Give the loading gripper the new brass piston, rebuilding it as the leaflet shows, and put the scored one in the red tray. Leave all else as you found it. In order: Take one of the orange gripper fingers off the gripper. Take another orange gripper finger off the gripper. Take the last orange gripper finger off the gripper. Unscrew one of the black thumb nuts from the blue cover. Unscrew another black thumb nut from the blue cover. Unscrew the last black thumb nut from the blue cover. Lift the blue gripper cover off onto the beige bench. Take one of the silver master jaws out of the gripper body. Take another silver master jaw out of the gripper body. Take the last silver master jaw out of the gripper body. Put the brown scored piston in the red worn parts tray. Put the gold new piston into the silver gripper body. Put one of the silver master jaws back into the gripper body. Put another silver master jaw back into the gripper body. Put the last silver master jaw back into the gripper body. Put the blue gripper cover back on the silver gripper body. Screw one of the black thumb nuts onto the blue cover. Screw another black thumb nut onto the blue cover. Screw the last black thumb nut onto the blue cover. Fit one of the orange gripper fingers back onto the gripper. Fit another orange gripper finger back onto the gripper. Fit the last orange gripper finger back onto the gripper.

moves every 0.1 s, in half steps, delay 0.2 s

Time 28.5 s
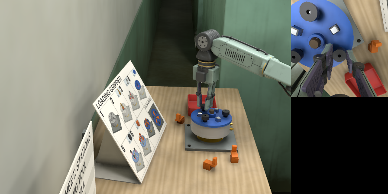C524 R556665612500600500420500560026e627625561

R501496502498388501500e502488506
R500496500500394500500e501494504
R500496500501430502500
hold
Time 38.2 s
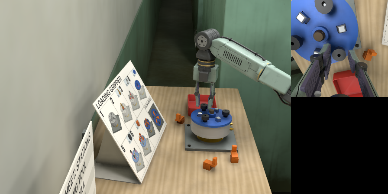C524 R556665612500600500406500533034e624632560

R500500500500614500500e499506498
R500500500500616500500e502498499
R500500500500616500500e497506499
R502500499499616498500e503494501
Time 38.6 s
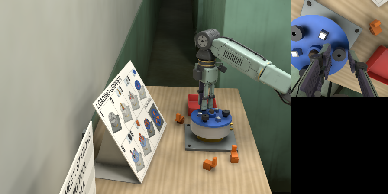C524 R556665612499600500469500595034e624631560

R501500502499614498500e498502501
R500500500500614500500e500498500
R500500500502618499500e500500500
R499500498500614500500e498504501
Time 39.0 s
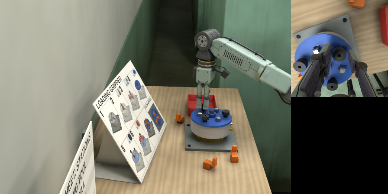C524 R556665612500600500540500592034e625631560

R500500500500614500500e502500499
R500502500500616500500e497506499
R500500500500616500500e501494502
R500502500499614498500e498500501
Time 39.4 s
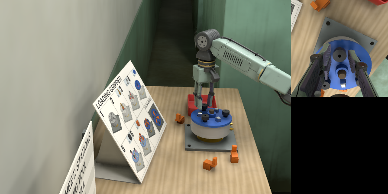C524 R556665612500600501597500522034e624632560

R500500500500614500500e501494502
R500500500500616500500e498500501
R500500500500614500500e498504501
R500500500500614500500e499496503
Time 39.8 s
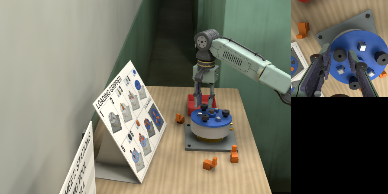C524 R556665612500600500588500453034e624632560

R500500500500614500500e498504501
R500498500500614500500e501494502
R500502500501614497500e498502501
R500500500499606498500
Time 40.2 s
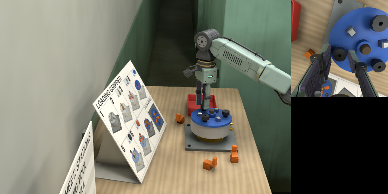C524 R556665612500600500525500403034e624632560

R500502500500570500500
R500500500e497506499
Re502496499
R500498500500500500483
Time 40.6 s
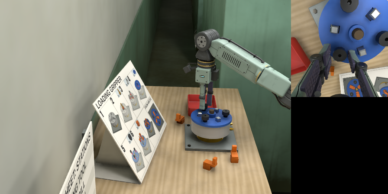C524 R556665612500600500455500411034e623634560

hold
hold
hold
hold
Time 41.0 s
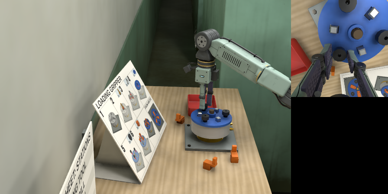C524 R556665612500600500455500411027e623634560

hold
hold
hold
R500500500500492500500
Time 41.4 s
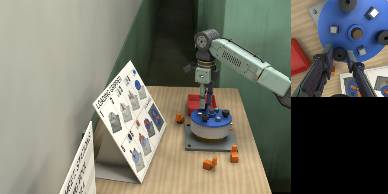C524 R556665612500600500455500411026e623634560

R501500502500454500500e507486502
R501500502500412500500e513474502
R501500502500390500500e518466503
R501500502500386500500
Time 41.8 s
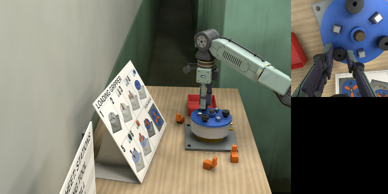C524 R556665612500600500475500403026e623633560

R501500502500382500500e519464507
R501500502500382500500e509482503
R501500502498384501500
R501500502498384501500e497506499
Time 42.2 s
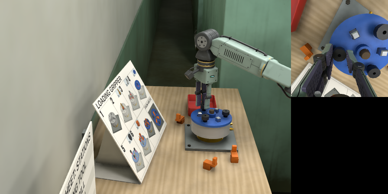C524 R556665612501600500553500415026e627626561

R501500502500386500500
R501498502500384500500e497506499
R501498502500384500500
R499498503500384500500e497506499
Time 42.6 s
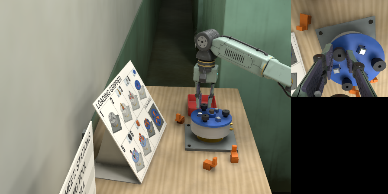C524 R556665612500600500596500471026e627626561

R499498503500384500500
R499498503501384502500e500500500
R499498503499382503500e502496499
R499498503498386501500e497504499
